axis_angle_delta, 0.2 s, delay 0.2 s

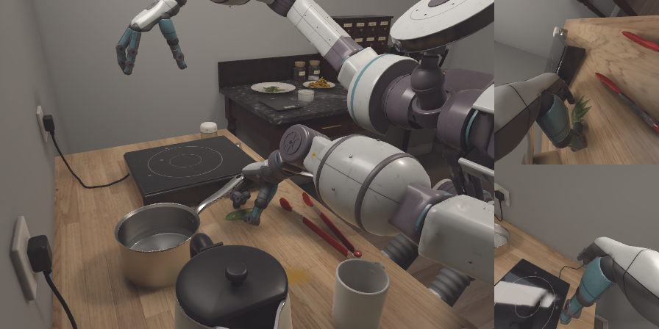R 741 -368 322, 0 0 -100, 100 0 0, 119, tips 21 -14 152, 30 130 154, 6 130 155. L 641 -67 8, 54 -2 -84, 3 100 0, 30, tips 24 -23 135, 24 -93 137, 8 -54 93. Camera 937 610 489, -38 -82 -43, -90 43 -1

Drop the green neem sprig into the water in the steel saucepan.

left position: 0.1 0.0 -1.0; gripper: 3.0; thumb: 0.0 0.0 0.0; index: 0.0 0.0 -0.1; middle: 0.0 0.0 0.0
